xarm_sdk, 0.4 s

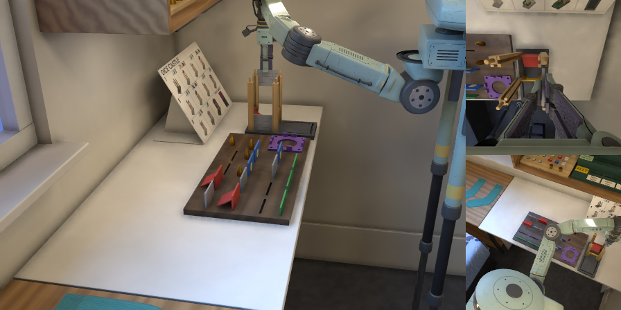R 717 -284 228, 0 0 -100, 0 -100 0, 4. Base. Camera 410 1566 770, 21 -88 -43, -98 -22 -3
arm.set_servo_cartesian([716.7, -284.1, 227.6, -179.8, -0.1, -0.1])
arm.set_gripper_position(28)
base.move(0.0, 0.0, 0.0)

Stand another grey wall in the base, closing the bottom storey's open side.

arm.set_servo_cartesian([716.8, -283.9, 144.0, -179.9, 0.1, 0.0])
arm.set_gripper_position(0)
